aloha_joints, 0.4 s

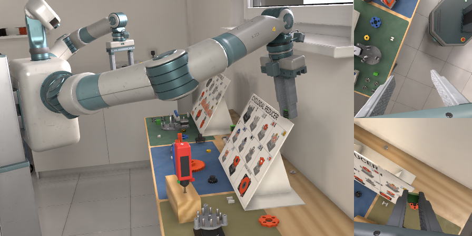R joints 129 72 -113 79 97 -96 9, 578 -643 301, 17 -2 -98, -6 -100 1, 23. L joints 110 58 -82 116 111 -107 -21, 486 318 313, 0 0 -100, -99 -13 0, 83. Torso joints 636. Base. Camera -222 -1383 606, 48 83 -28, 85 -52 -6
[1.923, 1.015, -1.436, 2.030, 1.940, -1.867, -0.359, 0.65, 2.248, 1.254, -1.979, 1.377, 1.685, -1.668, 0.152, 0.18, 0.636, 0.000, 0.000, 0.000]

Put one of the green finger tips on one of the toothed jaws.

[1.923, 1.016, -1.435, 2.031, 1.940, -1.867, -0.358, 0.65, 2.211, 1.097, -1.944, 1.467, 1.803, -1.622, 0.151, 0.12, 0.636, 0.000, 0.000, 0.000]
